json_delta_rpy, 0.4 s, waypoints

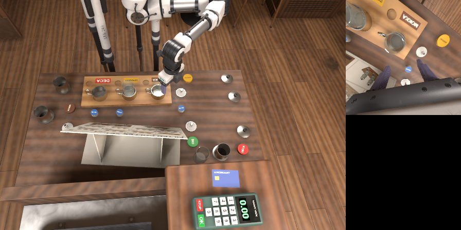R 594 -21 135, 0 0 -100, -32 95 0, 70. Base. Camera 1060 -339 973, -36 28 -89, 49 87 7

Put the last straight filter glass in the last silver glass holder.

{"arm": {"position": {"x": 136.6, "y": 54.8, "z": 9.2}, "rotation": {"roll": 0.3, "pitch": -0.5, "yaw": -2.8}, "grip": 0.73}, "base": {"forward": -0.1, "left": 0.0, "turn_left": 0.0}}
